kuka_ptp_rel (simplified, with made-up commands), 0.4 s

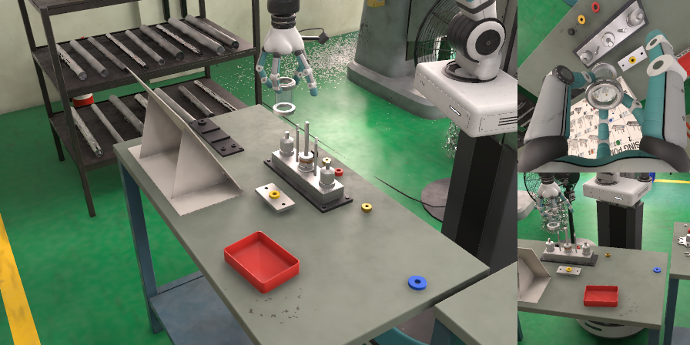R joints 1 18 99 0 63 -19, 582 -5 292, 0 0 -100, 95 31 0, 54, tips 0 -34 146, 90 -29 145, 21 29 147, -21 29 146, -94 -31 143. Torso joints 752. Base. Camera 906 1274 857, -16 -83 -54, -98 21 -3

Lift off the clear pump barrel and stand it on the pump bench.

PTP_REL {A1 3.32, A2 12.81, A3 -9.08, A4 0.01, A5 -3.77, A6 -3.33}
GRIP(40.0)
